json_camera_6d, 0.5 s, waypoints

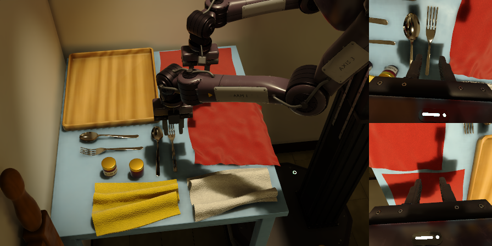R 47 -146 1345, 0 66 75, -99 9 -8, 36. L -34 21 1253, 0 66 75, 99 -9 8, 34. Base. Camera 1039, 0 -66 -75
{"right": {"position": [0.047, -0.146, 1.345], "rotation": [0.119, 0.745, -0.657, -0.993, 0.089, -0.079], "gripper": 0.036}, "left": {"position": [-0.034, 0.021, 1.253], "rotation": [-0.117, -0.748, 0.653, 0.993, -0.087, 0.078], "gripper": 0.034}, "base": [0.000, 0.000, 0.000]}

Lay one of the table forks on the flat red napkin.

{"right": {"position": [0.047, -0.145, 1.345], "rotation": [0.119, 0.747, -0.654, -0.993, 0.091, -0.077], "gripper": 0.027}, "left": {"position": [-0.034, 0.029, 1.261], "rotation": [-0.117, -0.748, 0.653, 0.993, -0.087, 0.077], "gripper": 0.028}, "base": [0.000, 0.000, 0.000]}
